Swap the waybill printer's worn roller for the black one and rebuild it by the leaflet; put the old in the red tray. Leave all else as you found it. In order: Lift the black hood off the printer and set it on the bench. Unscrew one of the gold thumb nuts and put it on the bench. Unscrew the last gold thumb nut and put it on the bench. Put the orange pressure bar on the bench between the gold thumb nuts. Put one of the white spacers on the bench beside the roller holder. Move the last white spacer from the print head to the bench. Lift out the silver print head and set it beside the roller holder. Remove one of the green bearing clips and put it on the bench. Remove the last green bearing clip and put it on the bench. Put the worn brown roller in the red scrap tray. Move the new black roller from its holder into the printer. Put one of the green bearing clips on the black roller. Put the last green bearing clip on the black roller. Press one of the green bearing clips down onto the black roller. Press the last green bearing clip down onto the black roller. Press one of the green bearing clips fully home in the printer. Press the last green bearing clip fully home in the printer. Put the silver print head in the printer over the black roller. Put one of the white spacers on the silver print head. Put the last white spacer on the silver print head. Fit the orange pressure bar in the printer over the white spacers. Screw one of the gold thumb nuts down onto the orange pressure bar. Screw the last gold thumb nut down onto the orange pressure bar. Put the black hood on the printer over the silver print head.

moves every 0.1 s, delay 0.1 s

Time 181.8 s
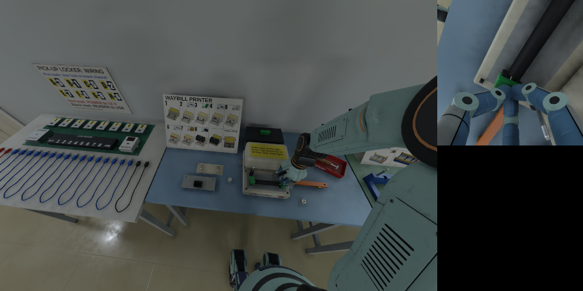C551 R573653319500600500512500599000t500495646i506505646m494505646e561520269

R500509500
Ri484490490m516489490
R500508501i485490490m516489490
R500501501t500504496i493494494m508494494
R498492501t500487500i508503499m492503499
R489479501t500476501i519510501m481510501
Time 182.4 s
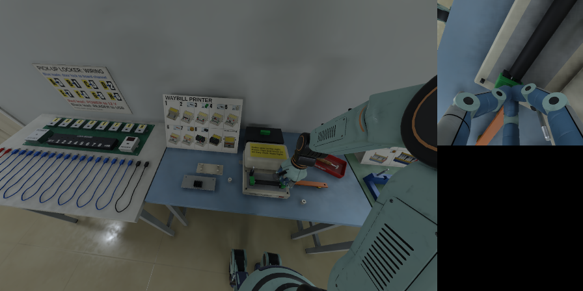C551 R573653318500600499512501599000t500494646i506504645m494504646e560519268

R476470503t500478502i519511502m481511502
R461475505t500486501
R450486507
R445499508
R446510507
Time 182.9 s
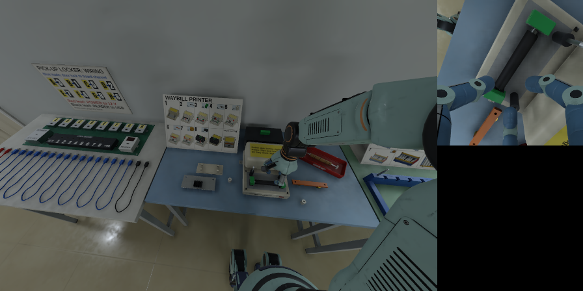C551 R555642321501600500511500599043t500470647i526515647m475515647e553516262

R460523505
R475533504
R489530502
R497520500
R500510499
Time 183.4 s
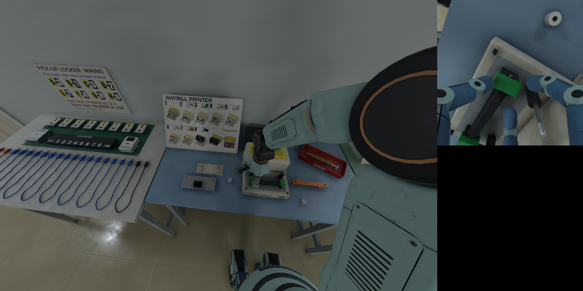C551 R539655323500600499511501599044t500470647i526515647m474515647e548522273

hold
hold
hold
Ri495497500m505497500
Rt500501500
Ri495497500m505497500
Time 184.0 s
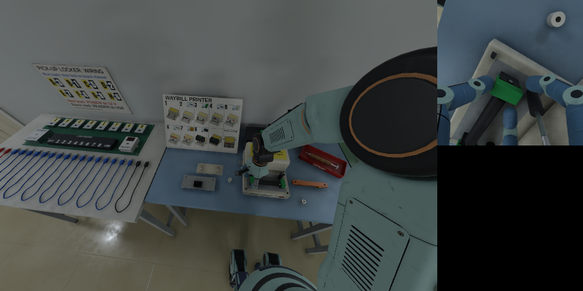C551 R539656323500600500511500599039t500470647i523513647m477513647e548522274

Ri495497500m505497500
Ri495497500m505497500
Ri495497500m505497500
Ri495497499m505496499
Ri495497499m505497499
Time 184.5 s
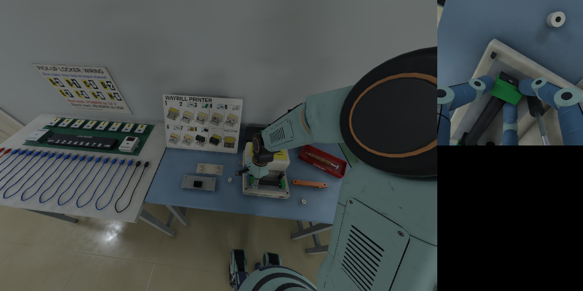C551 R539656323500600500511500599029t500470647i517510647m484509647e548522274

Ri499500500m505497500
Rt500504498i496498498m503498498
Rt500508498i492496496m507496496
Rt500507498
hold
R500498500
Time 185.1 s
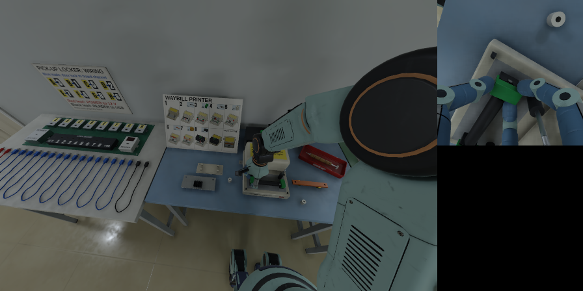C551 R539656323500600500511500599026t500471647i516509647m486508647e548522274

hold
Ri492495496m507496496
Rt500507498i491495496m508496496
Rt500508497i490494495m509495495
hold
R500500500m510495495
Ri490495495
hold
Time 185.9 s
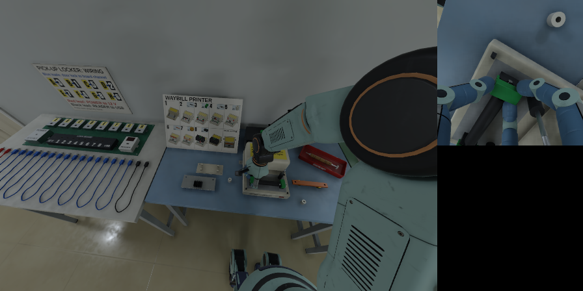C551 R539656323500600500511500599025t500472646i516509646m486508646e548522274

hold
Rt500505498i494497497m506497497
Rt500501500i499499500m501499500
R500499500t500498500i502501500m498501500
Rt500496500i503502500m497502500
Rt500494500i508505500m492505500
Ri509506500m489507500
